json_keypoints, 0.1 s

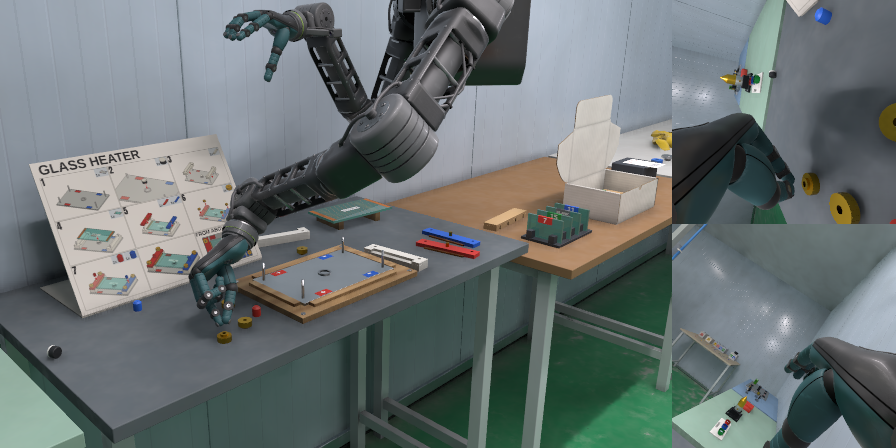R 419 41 449, 46 54 -70, 44 54 71, 96, tips 15 -12 123, 21 106 124, 4 106 125, -13 107 122. L 479 365 41, -21 60 -77, -94 -33 0, 0, tips 13 -39 124, 18 -50 125, 6 -44 68, -10 -41 60. Base. Camera 359 1403 546, -7 -95 -31, -100 8 0
{"right": {"points": [363.9, -23.7, 533.2, 393.4, 9.8, 407.6, 444.9, 73.0, 490.1], "thumb": [15.0, -12.0, 123.1], "index": [21.1, 105.7, 124.2], "middle": [4.0, 106.3, 125.3], "ring": [-12.5, 106.7, 121.6]}, "left": {"points": [504.9, 292.7, 133.6, 470.0, 361.3, 41.0, 488.9, 367.9, 40.9], "thumb": [13.1, -39.3, 123.7], "index": [17.9, -49.8, 125.3], "middle": [6.2, -43.7, 67.6], "ring": [-9.7, -41.3, 60.3]}, "base": [0.0, 0.0, 0.000]}

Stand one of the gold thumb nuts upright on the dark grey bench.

{"right": {"points": [364.2, -23.7, 533.3, 393.8, 9.7, 407.7, 445.3, 72.9, 490.2]}, "left": {"points": [503.3, 291.7, 133.5, 468.3, 360.3, 40.8, 487.2, 366.9, 40.8], "thumb": [15.3, -43.5, 122.4], "index": [17.9, -47.8, 124.3], "middle": [6.1, -43.7, 67.5]}}
